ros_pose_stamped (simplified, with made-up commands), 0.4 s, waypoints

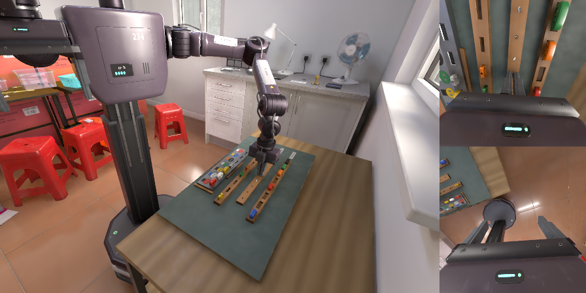R 373 -239 421, 0 0 -100, 0 -100 0, 110. L 478 321 41, 0 0 -100, 97 26 0, 3. Base. Camera 841 -242 536, -64 58 -50, 66 75 3
right_pose: {position: {x: 0.3732, y: -0.2391, z: 0.4215}, orientation: {x: -1.000, y: 0.000, z: 0.001, w: 0.000}}
right_gripper: {position: 0.1100}
left_pose: {position: {x: 0.4783, y: 0.3208, z: 0.0409}, orientation: {x: 0.608, y: 0.794, z: -0.002, w: 0.000}}
left_gripper: {position: 0.0030}
base: {forward: 0.0000, left: 0.0000, turn_left: 0.000}

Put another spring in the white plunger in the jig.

right_pose: {position: {x: 0.3734, y: -0.2391, z: 0.4214}, orientation: {x: -1.000, y: 0.000, z: 0.001, w: 0.000}}
left_pose: {position: {x: 0.4784, y: 0.3206, z: 0.0505}, orientation: {x: 0.608, y: 0.794, z: -0.001, w: 0.001}}
left_gripper: {position: 0.0012}
base: {forward: -0.0002, left: 0.0000, turn_left: 0.000}
